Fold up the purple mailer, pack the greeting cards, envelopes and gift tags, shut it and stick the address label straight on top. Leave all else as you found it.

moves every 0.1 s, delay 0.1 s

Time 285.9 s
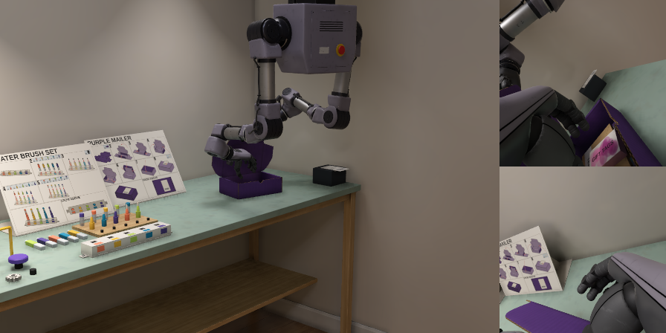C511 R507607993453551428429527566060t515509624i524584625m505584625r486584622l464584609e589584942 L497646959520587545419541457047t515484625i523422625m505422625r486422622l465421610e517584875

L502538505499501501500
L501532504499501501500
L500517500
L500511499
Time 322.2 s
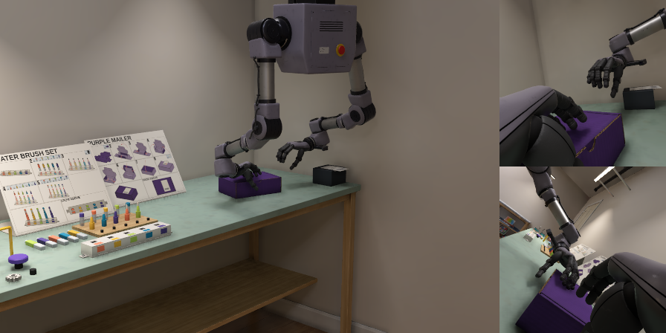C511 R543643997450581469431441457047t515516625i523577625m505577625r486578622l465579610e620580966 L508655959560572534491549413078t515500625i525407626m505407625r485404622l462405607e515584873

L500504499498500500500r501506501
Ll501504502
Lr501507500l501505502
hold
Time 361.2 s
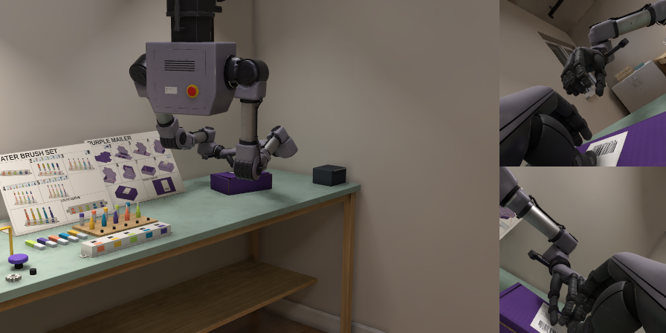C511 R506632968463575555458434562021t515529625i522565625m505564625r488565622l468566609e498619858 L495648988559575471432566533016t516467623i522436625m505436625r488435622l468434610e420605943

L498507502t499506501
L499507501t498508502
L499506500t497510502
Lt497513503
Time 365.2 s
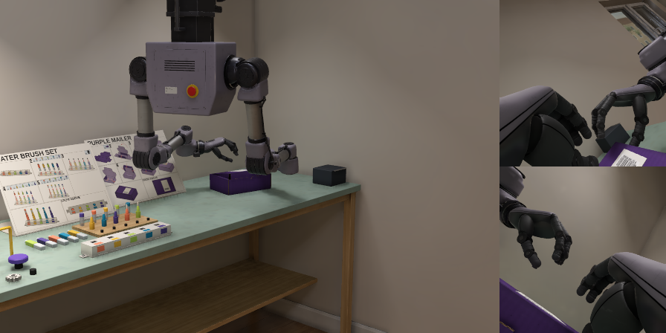C511 R507642987454559566466419548052t515513625i524580625m505580626r486580622l465581609e509617872 L481633988574565518437576485022t515472625i522435625m505435625r488435622l468434610e398619905

R498488504
R498486504
R497487503 L500500500
R497488504t501500500
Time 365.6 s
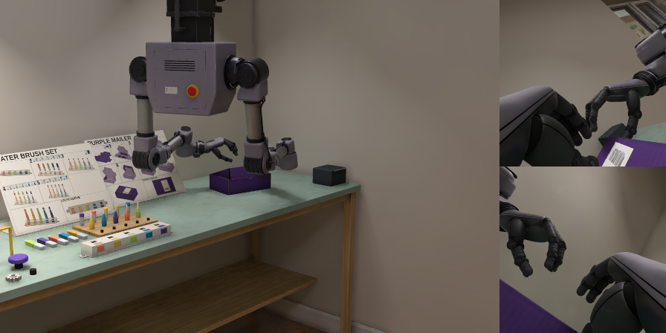C511 R506637988454559566466419549053t515513625i524580625m505580626r486580622l465581609e507617873 L481633988574564519438577484022t515472625i522435625m505435625r488435622l468434610e397619903

R497488505
R497488504
R498490503t500500499
R498493502
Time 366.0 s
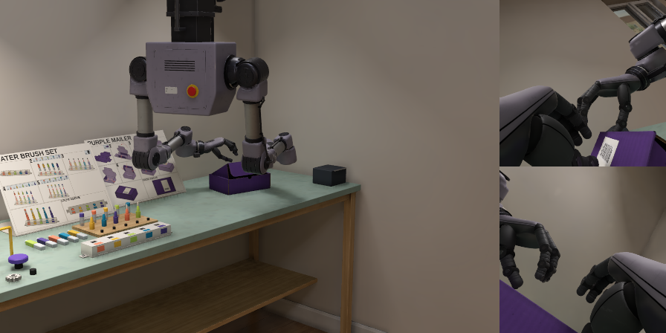C511 R505631990454559566466419549053t515513625i524580625m505580626r486580622l465581609e505617874 L481633988574564519438577484022t515472625i522435625m505435625r488435622l468434610e397619903

R499496501
hold
hold
Rt500501501
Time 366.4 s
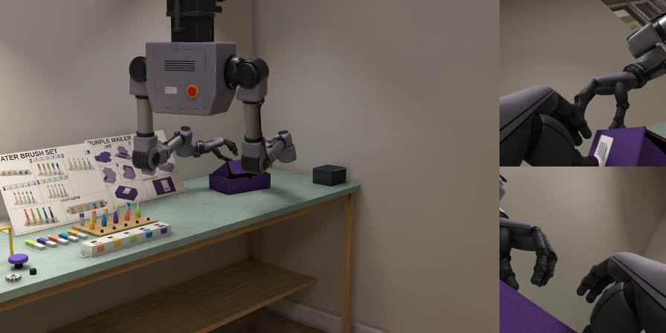C511 R505630990454559566466419549053t515513624i524580625m505580626r486580622l465581609e504617875 L481633988574564519438577484022t515472625i522435625m505435625r488435622l468434610e397619903

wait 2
R506499492503500502500t500499500m500501500l500501500
R512499483505500504500i500501500m500502500r500502500l500502500
R515504478507500505500t500495500i500505500m500505500r500505500l499505500
R515510478509500506500t500499500i500502500m500501500r500502500l500501500
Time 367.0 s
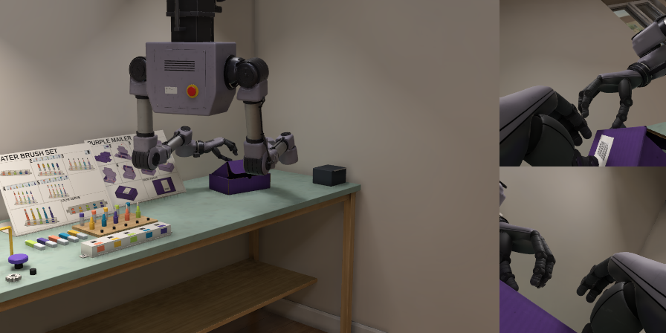C511 R507629987453555569469417545054t515513624i524580625m505581626r486581622l465582610e508617871 L481633988574564519438577484022t515472625i522435625m505435625r488435622l468434610e397619903

R512518483509500506500t500496500i500504500m500503500r500503500l499503500
R507522490507500505500t500494500i501506500m500506500r499506500
R503515496504500504500t500492500i501507500m500507500r499507500l499503500
Rt500495500l500502500
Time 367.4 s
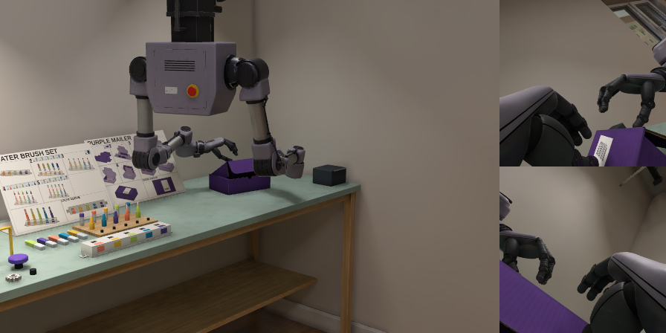C511 R512636980449542575476409535063t515508625i524586625m505586626r486586622l464586610e516617865 L481633988574564519438577484022t515472625i522435625m505435625r488435622l468434610e397619903

Rl499503499
hold
R500500500
hold
R499501501
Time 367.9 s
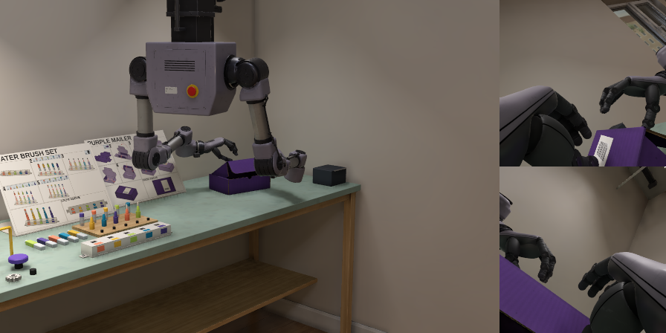C511 R512637979448541575477409534073t515503625i524590625m505590626r485591622l463588609e517617865 L481633988574564519438577484022t515472625i522435625m505435625r488435622l468434610e397619903

R493507509500497500500 L499500500500499500500
R487512517500495500500 L498499501500497500500
R486508519 L498499503500497500500
R490502513 L499500502500497500500
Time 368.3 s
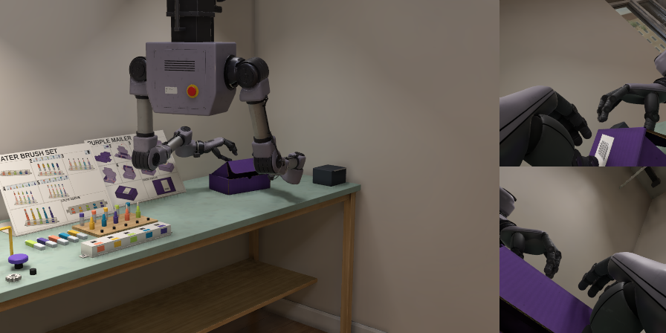C511 R509640984445540573476408532073t515503625i524590625m505590626r485591622l463588610e516616871 L480633988574564521438577482022t515472625i522435625m505435625r488435622l468434610e397619902

R494496507
R497491504
R498489503 L500501499
R499490501 L501503498
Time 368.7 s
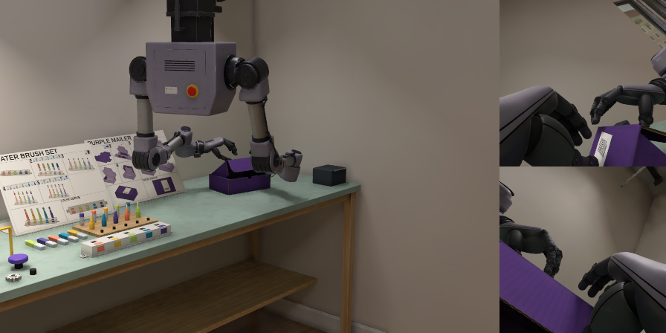C511 R506638987445541573476409533073t515503625i524590625m505590626r485591622l463588610e514616875 L480633989573564522438577481022t515472625i522435625m505435625r488435622l468434610e398619901

R502496496 L503505497
R506503492 L504506496
R508506489 L504508494
R509506489 L504510494
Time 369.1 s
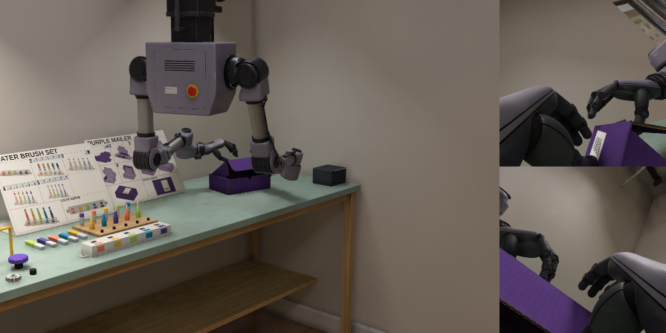C511 R508637985445541573476409533074t515502624i524590625m505590626r485591622l463588610e514616873 L481635987573564523438577481021t515471625i522435625m505435625r488435622l468434610e399619900

R508505490 L504510495t501501500
R507503491 L504509496
R506500493 L503508496t501503500
R504498494t501502500 L502508497
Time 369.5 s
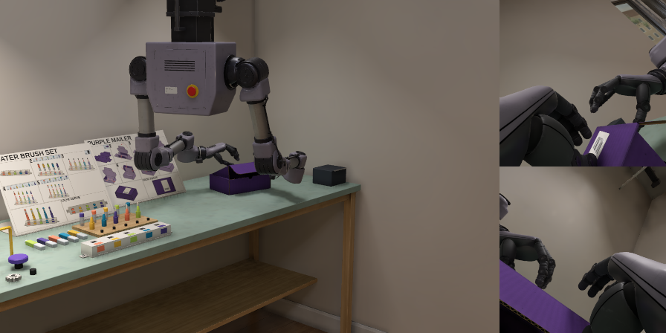C511 R511639981445541573476409533074t515502624i524590625m505590626r485591622l463588610e517616869 L483639985573564523438577481018t515468624i522435625m505435625r488435622l468434610e400619898

R503495495 L502507498t501505501
R502492497t501503500 L502507498t501506501
R501494499t501504500 Lt501508501
Lt501509502
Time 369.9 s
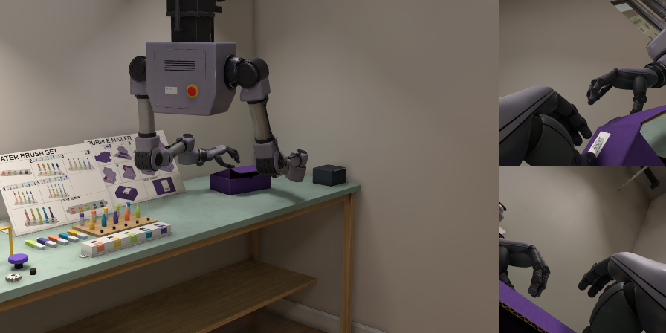C511 R512636979445541573476409533075t515501624i524590625m505590626r485591622l463588610e518617867 L483641984573564523438577481017t515467623i522435625m505435625r488435622l468434610e401619898

Rt501505501
R500500500 Lt501509502
Rt500504501 Lt501509502
Lt501509502
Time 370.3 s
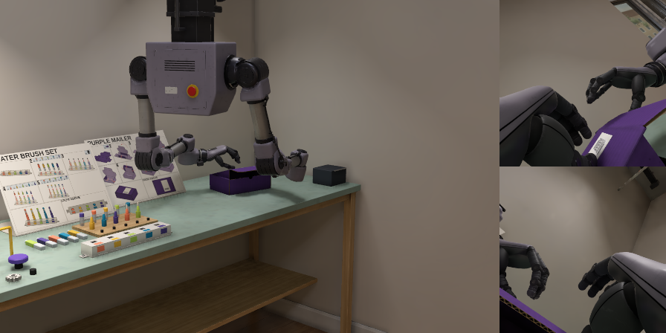C511 R512636979445541573476409533073t516503624i524590625m505590626r485591622l463588609e518617867 L483641984573564523439577481019t515469623i522435625m505435625r488435622l468434610e401619898

Lt501510502
R499499500
R500495499t500502500 L499503499t500509502
R500491498 L500505499t500509502
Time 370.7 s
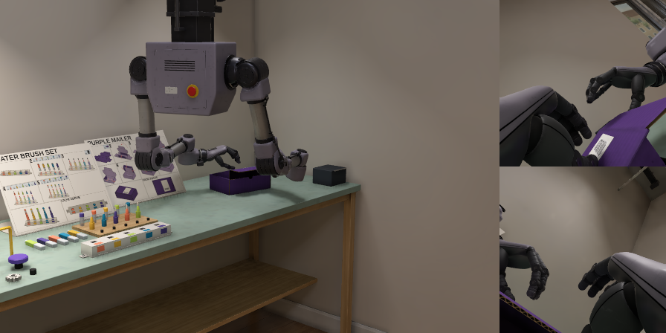C511 R512636979445541573476409533072t515504625i524590625m505590626r485591622l463588609e518617867 L484641984573564523439577481020t516470624i522435625m505435625r488435622l468434610e401619898

R500489499
R499487501t500501500
R498487503500500499500
R497487504499500499500 Lt499509501
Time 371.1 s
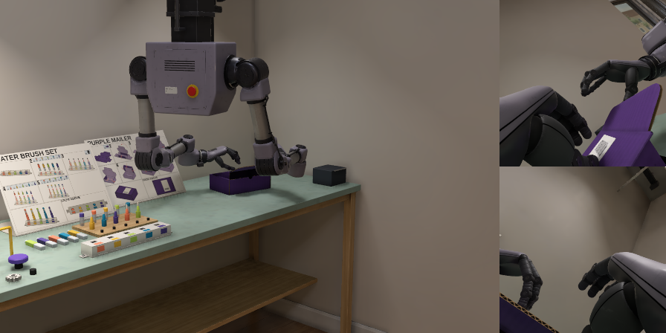C511 R512631979445541573476409533074t515502624i524590625m505590626r485591622l463588609e518617865 L484642984573564523439577481021t516471625i522435625m505435625r488435622l468434610e401619898

R496488505498500499500 L499502499
R495489506498500498500
R494490507t500504500 Lt499509501
R494491508499500499500
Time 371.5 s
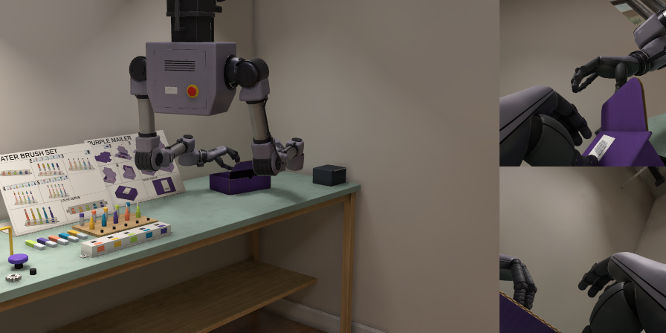C511 R510626982446544572473410535074t515502624i524590625m505590626r485591622l463588609e516617866 L484642984573564523439577481021t515471624i522435625m505435625r488435622l468434610e401619898

R493493509498500499500
R493494509498500499500t500505500
R495496506499500499500
hold
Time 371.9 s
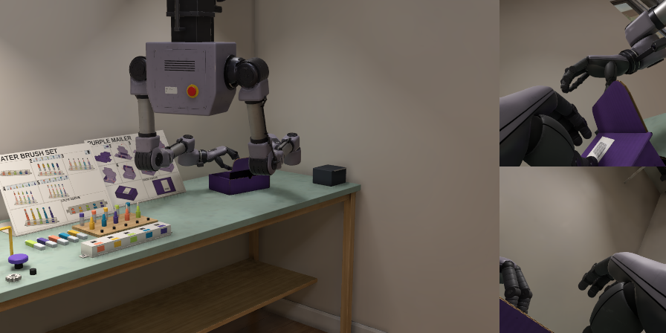C511 R508623986447547570472412537073t515503624i524591625m505590626r485591622l463588609e512617870 L483642984573564523439577481022t514472624i522435625m505435625r488435622l468434610e401619898

hold
Rt500504501
hold
hold
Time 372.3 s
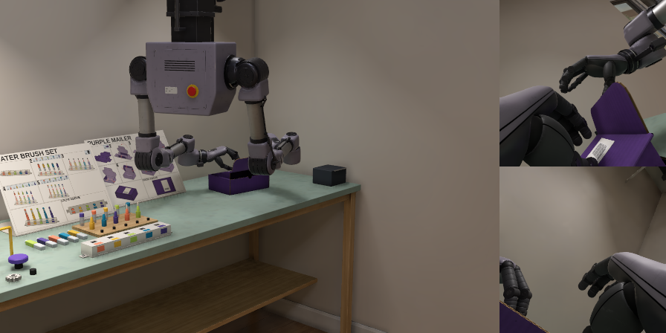C511 R508623986447547570472412537073t515503624i524590625m505590626r485591622l463588609e512617870 L483642984573564523439577481023t514473624i522435625m505435625r488435622l468434610e401619898

Rt501503500 Lt501506502
R501501498
R505505493501500501500 L500501500
R509509488502500502500 L500500500t501505501
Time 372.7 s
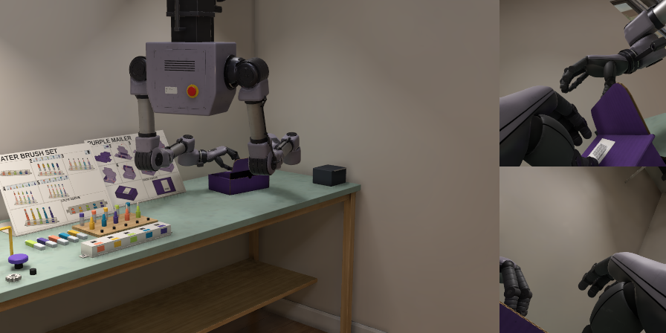C511 R508623985447547571472412537072t515504624i524591625m505590626r485591622l463588609e512617870 L483642984573564523439577481023t514473625i522435625m505435625r488435622l468434610e401619898

R510514487503500502500 Lt501504500
R508515489503500502500t501501500 L499499500
R505515493503500502500 L499497501t501502500
R502515497t500499500 L499495502t501501500
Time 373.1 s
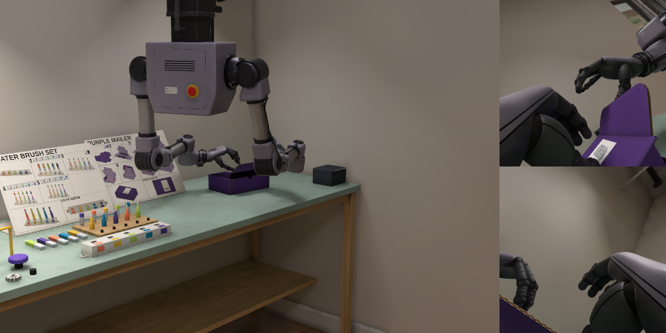C511 R512629980445542572474409534071t516505624i524591625m505590626r485591622l463588609e517617866 L483642984573564522438577481025t515475625i522435625m505435625r488435622l468434610e401619898

R499516501t499498500 L498493503
R497515504 L498493503t500499499
R495510506t500498500 L498493503
R494508508t500499500 L498493503t499498499
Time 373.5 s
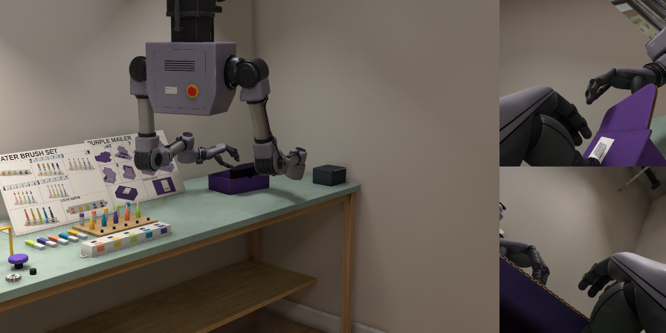C511 R511635981445541573475409532072t515504624i524591625m505590626r485591622l463588609e517617867 L483639985573564522438576481024t516474625i522435625m505435625r488435622l468434610e400619898

R493508509500500500500 L498495503t499498500
R494507508 L499497502
Lt500499500
L500499500t500499500
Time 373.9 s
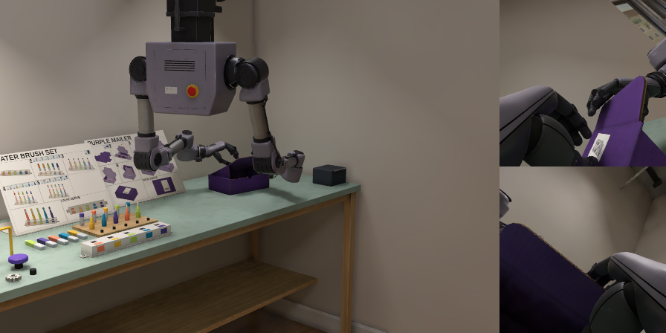C511 R508638984445541573475409532073t515503624i524591625m505590626r485591622l463588609e516616872 L482637986573564523438576481022t515472624i522435625m505435625r488435622l468434610e400619899

hold
hold
hold
R507493490499496500500 L488496485500493501500t500502500i500498500m500498500r500499500l500498500
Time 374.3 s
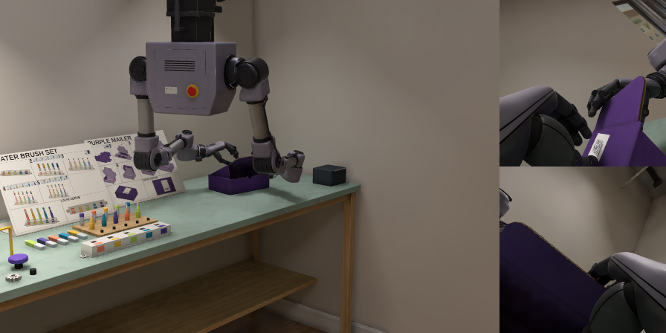C511 R509638984445541573475409532073t515503624i524591625m505590626r485591622l463588609e516616872 L482637986573564522438577481021t515471624i522435625m505435625r488435622l468434610e399619899

R513485481498491499500t500501500i500498500m500498500r500499500l500499500 L477492472499486502500t500505500i500495500m500495500r500495500l499495500
R514478477497491497500i500499500m500500499r500496500l500498500 L477498470499488501500t500508500i501492500m500492500r499492500l498492500
R512469484496492496500t500505500i500497500m500499499r501494500l501497500 L480503479500492501500t500511500i501490500m500490500r499490500l498490500
R504464494495493496500t500501500m500499500r500499500l500502499 L481505484500495501500t500512500i501492500m500492500r499492500l498492500
